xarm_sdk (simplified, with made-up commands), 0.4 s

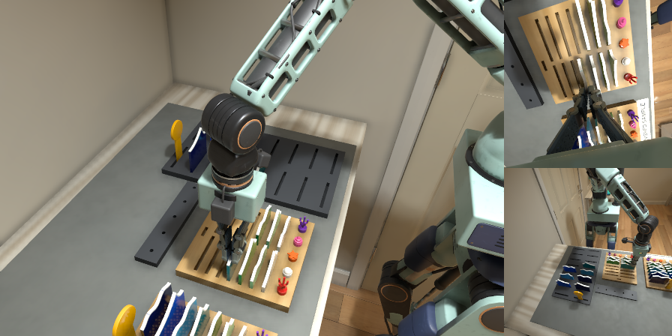R 476 286 96, 0 0 -100, -100 -1 0, 5. Base. Camera 308 710 688, 23 -72 -65, -94 -34 4
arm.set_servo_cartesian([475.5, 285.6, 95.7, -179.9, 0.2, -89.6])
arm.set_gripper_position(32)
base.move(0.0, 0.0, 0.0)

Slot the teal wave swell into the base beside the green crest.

arm.set_servo_cartesian([475.5, 285.6, 89.7, -179.7, 0.2, -89.6])
arm.set_gripper_position(0)
